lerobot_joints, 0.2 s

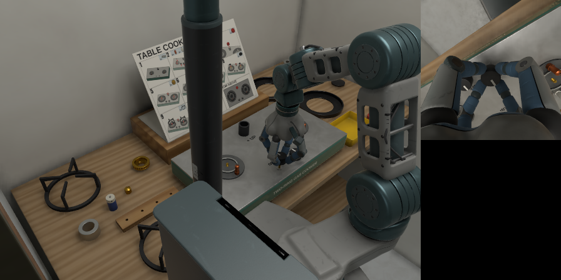R joints 14 -89 13 118 0 49 -29, 308 282 125, 0 0 -100, -24 97 0, 29, tips 0 -24 155, 24 0 157, 0 24 157, -25 0 157. Torso joints 587. Base. Camera -338 -187 832, 49 60 -64, 76 -65 -2
{"j1.pos": 14.0, "j2.pos": -89.0, "j3.pos": 13.0, "j4.pos": 117.9, "j5.pos": 0.2, "j6.pos": 49.3, "j7.pos": -29.2, "grip.pos": 18, "thumb_x.pos": 0.0, "thumb_y.pos": -24.1, "thumb_z.pos": 155.4, "index_x.pos": 24.0, "index_y.pos": 0.0, "index_z.pos": 156.9, "middle_x.pos": 0.0, "middle_y.pos": 24.4, "middle_z.pos": 156.8, "ring_x.pos": -24.8, "ring_y.pos": 0.0, "ring_z.pos": 156.7, "t1.pos": 587.4, "forward.pos": 0.0, "left.pos": 0.0, "turn_left.pos": 0.0}

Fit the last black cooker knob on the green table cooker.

{"j1.pos": 14.0, "j2.pos": -89.1, "j3.pos": 15.2, "j4.pos": 119.1, "j5.pos": 0.1, "j6.pos": 45.7, "j7.pos": -29.2, "grip.pos": 9, "thumb_x.pos": 0.0, "thumb_y.pos": 9.2, "thumb_z.pos": 133.7, "index_x.pos": -26.0, "index_y.pos": 1.0, "index_z.pos": 112.9, "middle_x.pos": -1.0, "middle_y.pos": -26.6, "middle_z.pos": 111.9, "ring_x.pos": 26.2, "ring_y.pos": 1.0, "ring_z.pos": 112.7, "t1.pos": 587.5, "forward.pos": -0.1, "left.pos": 0.0, "turn_left.pos": 0.0}
